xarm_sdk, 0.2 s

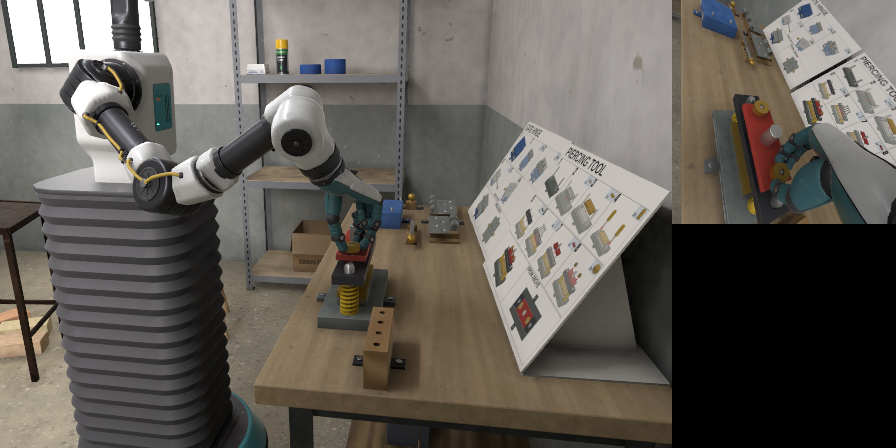R 590 -386 132, 0 0 -100, 70 72 0, 19, tips 15 33 124, 24 66 125, 6 66 125, -10 40 65, -21 39 58. Base. Camera 705 -1207 411, -16 95 -28, 99 17 -1
arm.set_servo_cartesian([589.8, -386.4, 131.9, -179.8, 0.2, 135.9])
arm.set_gripper_position(167)
arm.move_thumb(15.4, 32.6, 123.9)
arm.move_index(23.7, 66.3, 125.3)
arm.move_middle(6.5, 66.5, 124.9)
arm.move_ring(-10.1, 40.4, 64.6)
arm.move_little(-21.4, 39.2, 58.2)
base.move(0.0, 0.0, 0.0)

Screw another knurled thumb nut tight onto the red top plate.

arm.set_servo_cartesian([589.9, -385.9, 132.3, -180.3, 0.3, 130.1])
arm.set_gripper_position(24)
arm.move_thumb(19.4, 65.5, 108.9)
arm.move_index(21.3, 48.3, 119.2)
arm.move_middle(5.4, 50.6, 118.3)
arm.move_ring(-10.1, 40.2, 61.6)
arm.move_little(-20.3, 39.2, 55.8)
